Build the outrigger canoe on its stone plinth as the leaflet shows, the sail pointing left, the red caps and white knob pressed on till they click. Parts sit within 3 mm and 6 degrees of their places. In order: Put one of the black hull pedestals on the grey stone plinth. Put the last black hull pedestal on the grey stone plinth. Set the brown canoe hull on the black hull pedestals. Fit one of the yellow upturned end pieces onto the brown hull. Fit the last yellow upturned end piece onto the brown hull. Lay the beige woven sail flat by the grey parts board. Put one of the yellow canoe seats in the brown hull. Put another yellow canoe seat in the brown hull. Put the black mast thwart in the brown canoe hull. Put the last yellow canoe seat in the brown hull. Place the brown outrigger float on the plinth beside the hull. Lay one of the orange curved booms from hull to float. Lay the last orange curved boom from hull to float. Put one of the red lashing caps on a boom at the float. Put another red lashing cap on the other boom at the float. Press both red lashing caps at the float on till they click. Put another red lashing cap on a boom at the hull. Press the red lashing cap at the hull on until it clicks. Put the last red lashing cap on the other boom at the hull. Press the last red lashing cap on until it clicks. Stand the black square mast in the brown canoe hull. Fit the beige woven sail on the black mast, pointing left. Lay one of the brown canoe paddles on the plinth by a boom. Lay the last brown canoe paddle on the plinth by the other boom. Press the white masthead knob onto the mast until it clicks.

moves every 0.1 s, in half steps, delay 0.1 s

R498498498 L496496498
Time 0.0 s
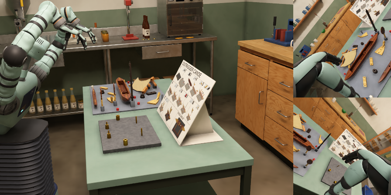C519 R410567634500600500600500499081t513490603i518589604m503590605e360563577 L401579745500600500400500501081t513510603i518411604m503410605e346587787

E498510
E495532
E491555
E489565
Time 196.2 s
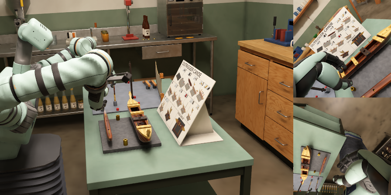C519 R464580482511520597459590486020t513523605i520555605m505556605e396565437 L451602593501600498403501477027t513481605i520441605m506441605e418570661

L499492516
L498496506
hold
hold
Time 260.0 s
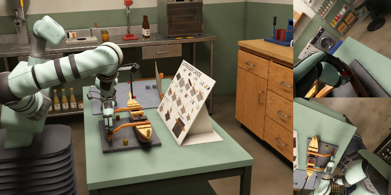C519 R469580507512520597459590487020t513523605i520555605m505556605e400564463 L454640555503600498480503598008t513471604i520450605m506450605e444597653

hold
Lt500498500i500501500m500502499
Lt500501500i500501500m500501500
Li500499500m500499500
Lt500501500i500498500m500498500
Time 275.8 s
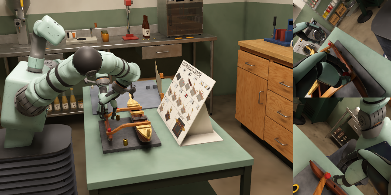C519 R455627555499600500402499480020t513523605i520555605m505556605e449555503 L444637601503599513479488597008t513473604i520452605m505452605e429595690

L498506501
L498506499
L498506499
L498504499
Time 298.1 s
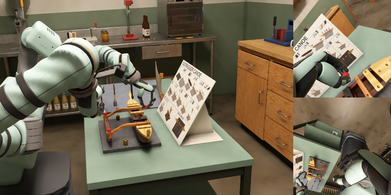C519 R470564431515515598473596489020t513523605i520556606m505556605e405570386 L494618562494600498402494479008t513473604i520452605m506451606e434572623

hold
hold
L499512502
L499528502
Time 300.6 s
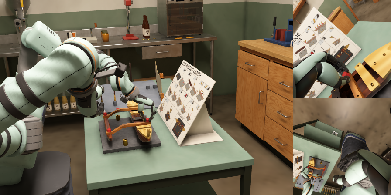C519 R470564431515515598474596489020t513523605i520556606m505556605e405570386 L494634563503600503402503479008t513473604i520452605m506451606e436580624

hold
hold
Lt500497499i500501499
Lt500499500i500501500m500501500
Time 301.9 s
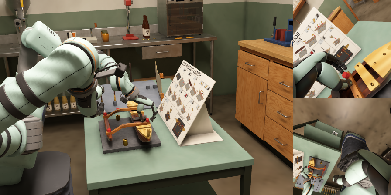C519 R470564431515515598474596489020t513523605i520556606m505556605e405570386 L494634563503600503402503479026t513482604i520443605m506442606e436580624

L498490501t500502500
L499482502t500499500
L499478502t500496500
L500480500
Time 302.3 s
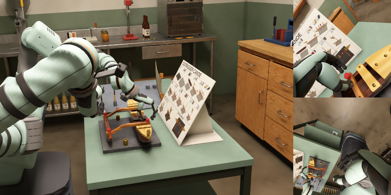C519 R470564431515515598474596489020t513523605i520556606m505556605e405570387 L495631563503600503402503479028t513483604i520442605m506442606e436579624

L500488500t499497500
L498494501
hold
Lt500498500i500502500m500504499
Lt500496500i500504500m500506499
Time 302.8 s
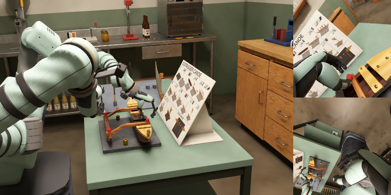C519 R470564431515515598473596489020t513523605i520556606m505556605e405570386 L495630563503600503402503479025t512480604i520442605m506442606e436578623

hold
Lt500496500i500504500m500505500
Lt500497500i500504500m500504500
Lt500497500i500504500m500504500
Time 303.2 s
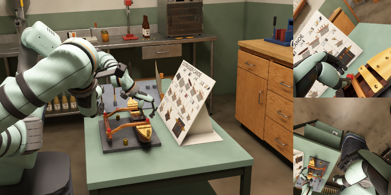C519 R470564431515515598473596489020t513523605i520556606m505556605e405570386 L495630563503600503402503479015t513475604i520447605m506449605e436578623

Lt500497500i500504500m500505500
Lt500496500i500504500m500505500
Lt500496500i500504500m500505500
Lt500496500i500505500m500504500
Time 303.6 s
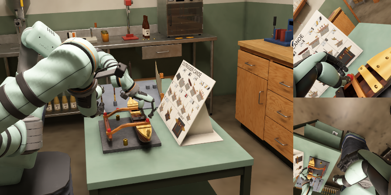C519 R470564431515515598473596489020t513523605i520556606m505556605e405570386 L495630563503600503402503479006t513472604i520452605m506455605e436578623

Lt500496500i500505500
Lt500496500i500505500
Lt500496500
L498502501t500496500
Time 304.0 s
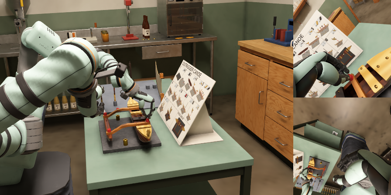C519 R470564431515515598473596489020t513523605i520556606m505556605e405570386 L495630563503600503402503479000t513467604i520457606m506458605e436578623

L498508501t500499499i499502499m499502499
L495510503t500494498i499504499m499504499
L495510503t501492497i499505498m499505498
L495512503t501491497i499505498m500505498
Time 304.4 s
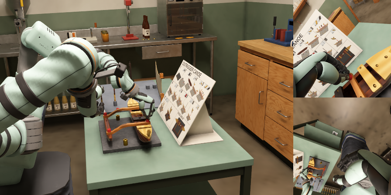C519 R470564431515515598474596489020t513523605i520556606m505556605e405570386 L495631563503600503402504479000t513466604i520459605m505459604e436579624

L497514503t501490496i498505498
Lt501490496
L497510503
L499502502t500496498i499501499m500498500
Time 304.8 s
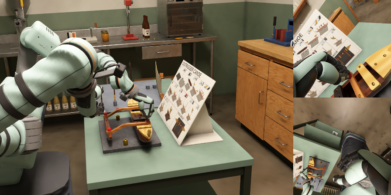C519 R470564431515515598474596489020t513523605i520556606m505556605e405570386 L494631563503600503402504479000t513465604i520459605m506461603e436579624

L501492502t500505500i501493500m500490501
L501478502t500511501i501487501m501485502
L499468502t500511501i501486501m501486502
L496474499t500508501i499491500m500492501
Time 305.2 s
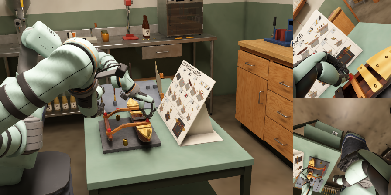C519 R470564431515515598473596489020t513523605i520556606m505556605e405570387 L495630563503600503402503479003t513469604i521453605m506453604e436578624

hold
L498494501m499499500
hold
hold
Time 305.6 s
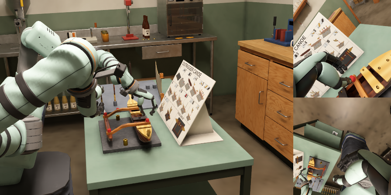C519 R470564431515515598474596489020t513523605i520556606m505556605e405570387 L495626563503600503402503479019t513477605i520445605m506445605e435577623

L498498501
L497490503498500501500t500504500i500496500m500496500
L494478505494500505500
L494482505494500505500
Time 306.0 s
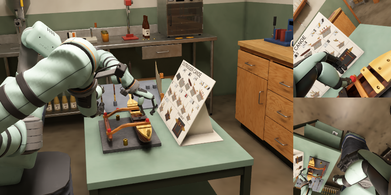C519 R470564431515515598473596489020t513523605i520556606m505556605e405570387 L495625563502600502402502479023t513479605i520443605m505443605e434576624

L495504503
L498514501
hold
L498500501
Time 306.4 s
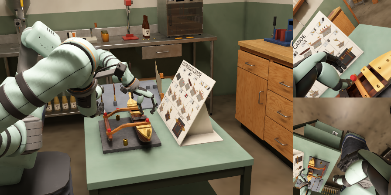C519 R470564431515515598473596489020t513523605i520556606m505556605e405570386 L494626563500600500402500479027t513481605i520441605m505441605e434577624

hold
hold
L498510501
L496522501499500502500
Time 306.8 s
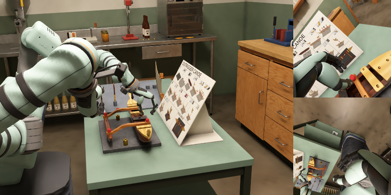C519 R470564431515515598474596489020t513523605i520556606m505556605e405570387 L494626563500600500402500479027t513481605i520441605m505441605e434577624

L496526501
L498522501
L498516501
L498510501
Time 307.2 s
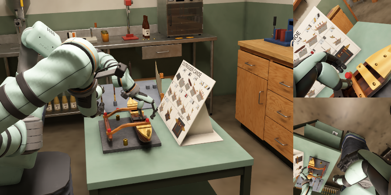C519 R470564431515515598473596489020t513523605i520556606m505556605e405570386 L494632563499600500402499479027t513481605i520441605m505441605e435579624

L498504501
hold
hold
Lt500496500i500502500m500503500
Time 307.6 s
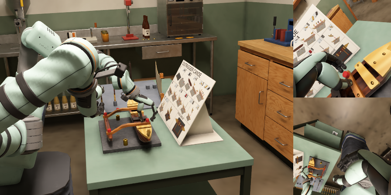C519 R470564431515515598474596489020t513523605i520556606m505556605e405570387 L494633563499600500402499479027t513481605i520441605m505441605e435580625

Lt500494500i500505500m500505500
Lt500494500m500505500
Lt500495500i500505500m500505500
Lt500495500i500505500m500505500
Lt500495500i500505500m500505500
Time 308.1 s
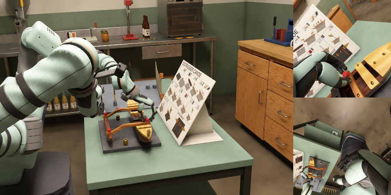C519 R470564431515515598474596489020t513523605i520556606m505556605e405570387 L494633563499600500402499479016t513475605i520446605m505446605e435580625

Lt500495500i500505500m500505500
Lt499500500i500505500m500506500
Lt500496499i500501500m500502499
Lt501491497i499502499m500502498
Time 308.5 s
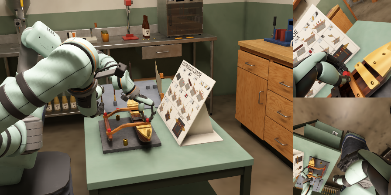C519 R470564431515515598473596489020t513523605i520556606m505556605e405570386 L494633563499600500402499479009t513472605i520450606m506451606e435580625

Lt501486495i499503498m499503497
Lt501490496
L498496501t501490497i499506498m500505498
L498490501
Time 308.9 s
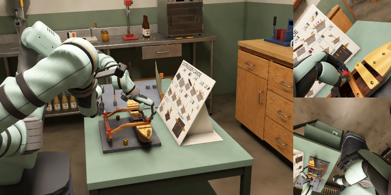C519 R470564431515515598474596489020t513523605i520556606m505556605e405570387 L494633563499600500402499479007t513470604i520450605m505451605e435580625

L498484501
L498480501
L498476501m499505498
L498476501t501489497
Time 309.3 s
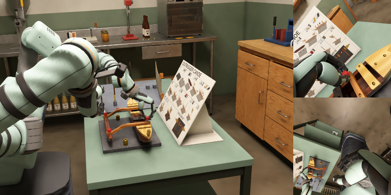C519 R470564431515515598473596489020t513523605i520556606m505556605e405570386 L494631563499600500402499479007t513470604i520450605m506451605e435579624

L498478501
L498486501m500505498
hold
hold
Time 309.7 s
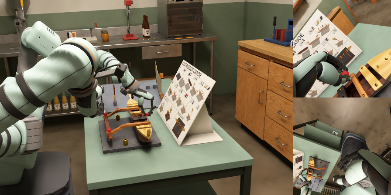C519 R470564431515515598474596489020t513523605i520556606m505556605e405570386 L494627563499600500402499479006t513470605i520450605m505451605e434577624

L499502504495500496500
L498506506491500495500t500491497m500504498
L496512505492500498500t500492497i499505498
L498516501m500504499
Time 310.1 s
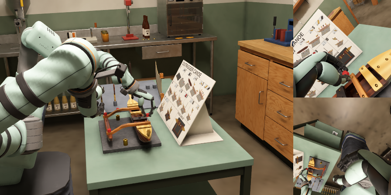C519 R470564431515515598473596489020t513523605i520556606m505556605e405570386 L494628564501600497402501479007t513470605i520450605m505451605e433578626

L498512499t501493498
Li500504499m500503499
hold
hold
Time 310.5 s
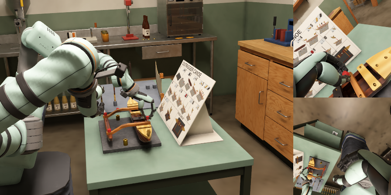C519 R470564431515515598473596489020t513523605i520556606m505556605e405570386 L494631564501600496402500479007t513471605i520450605m505451606e433580626

L495498503502500499500
L496502501504500499500
L498504501
L498506501
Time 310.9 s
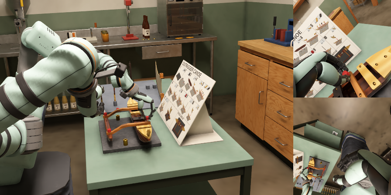C519 R470564431515515598474596489020t513523605i520556606m505556605e405570387 L494631564502600497402501479007t513470605i521450605m505451605e434580626

L498508501
L498508501
L498504501
hold
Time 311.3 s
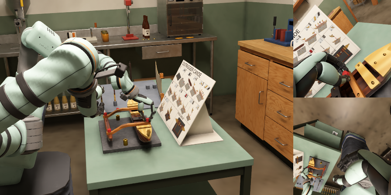C519 R470564431515515598473596489020t513523605i520556606m505556605e405570386 L494633564502600498402501479007t513470605i521450605m505451605e434581626

hold
Lt500497499i499502499m500502499
Lt500501500i500501500m500501500
Li500499500m500499500
Lt500501500i500498500m500498500
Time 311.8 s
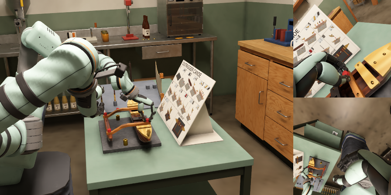C519 R470564431515515598473596489020t513523605i520556606m505556605e405570386 L494634564502600498402501479008t513471605i520450605m505451605e434581626

Lt500502500i500497500m500497500
Lt500503500i500497500m500497500
Lt500509500i500493500m500493500
Lt500509500i500495500
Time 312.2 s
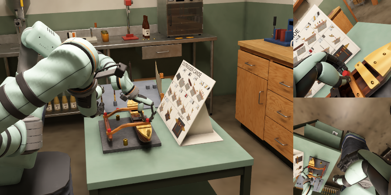C519 R470564431515515598473596489020t513523605i520556606m505556605e405570386 L494634564502600498402501479016t513474605i521445605m505446606e434581626

Lt500509500
hold
L498492501i499500500
L500484500
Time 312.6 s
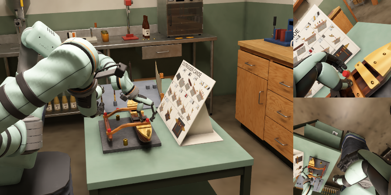C519 R470564431515515598473596489020t513523605i520556606m505556605e405570386 L494634564501600498402501479027t513482604i521442605m506442606e434581626

L501480498t500498500
L501480498t500497500
L500482500t500497500
hold
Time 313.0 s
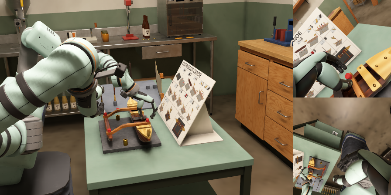C519 R470564431515515598474596489020t513523605i520556606m505556605e405570387 L494630563501600498402501479026t513481605i520442605m506442606e434579625

hold
Lt500497500i500503500m500504500
Lt500495500i500505500m500506500
Li500505500m500506500
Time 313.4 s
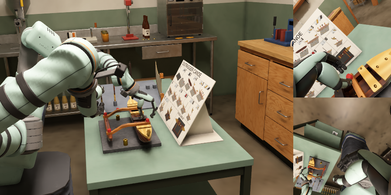C519 R470564431515515598473596489020t513523605i520556606m505556605e405570386 L494629563502600498402501479022t513479605i520444605m505444606e434579625

Lt500495500i500505500m500506500
Lt500496500i500505500m500506500
Lt500496500i500506500m500506500
Lt499495500i500506500m500506500
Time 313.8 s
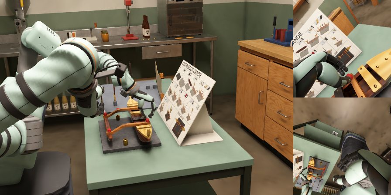C519 R470564431515515598474596489020t513523605i520556606m505556605e405570386 L494629563502600498402501479010t513473605i520450606m506452606e434579625

Lt499495500i500506500m500506500
Lt500495500i500506500
Lt500495500m500502499
Lt500495500
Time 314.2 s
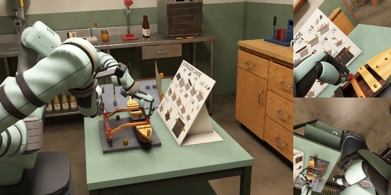C519 R470564431515515598474596489020t513523605i520556606m505556605e405570386 L494629563502600498402501479000t513468605i520456606m506458606e434579625

L498502501t500496499i499503499m500502499
L498508501
L495510503i500501499
L495512503t501495498
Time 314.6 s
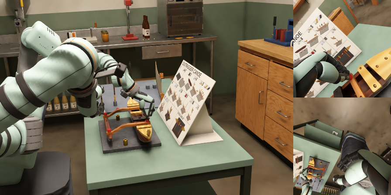C519 R470564431515515598474596489020t513523605i520556606m505556605e405570386 L494630563502600498402501479000t512466605i519459605m506459605e434580625

L495514503t501489496i499505498m499507498
L495516503t501488496i499505498m499507498
hold
hold
